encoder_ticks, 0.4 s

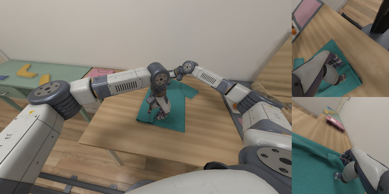R joints 56 59 -55 85 97 -49 -28, 631 -305 27, 12 17 -98, 74 64 20, 37, tips 15 21 125, 21 73 125, 4 73 125, -13 73 122, -28 75 109. L joints 87 -8 -86 84 92 -86 -33, 397 -154 62, 26 38 -89, 52 72 46, 30, tips 15 -24 124, 21 -69 125, 4 -70 125, -13 -70 121, -28 -72 110. Torso joints 580. Base. Head -18 46. Camera 127 -25 493, 66 -22 -72, -31 -95 0
2686,2720,1419,3011,3148,1488,1725,37,15,21,125,21,73,125,4,73,125,-13,73,122,-28,75,109,3035,1957,1065,3003,3099,1068,1668,30,15,-24,124,21,-69,125,4,-70,125,-13,-70,121,-28,-72,110,580,0,0,2048,1843,2571

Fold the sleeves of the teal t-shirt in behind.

2728,2710,1391,3008,3092,1419,1756,45,15,18,125,21,77,125,4,77,125,-13,77,122,-28,79,109,3035,1957,1065,3003,3099,1068,1668,30,15,-24,124,21,-69,125,4,-69,125,-13,-70,121,-28,-71,110,580,0,0,2048,1845,2572
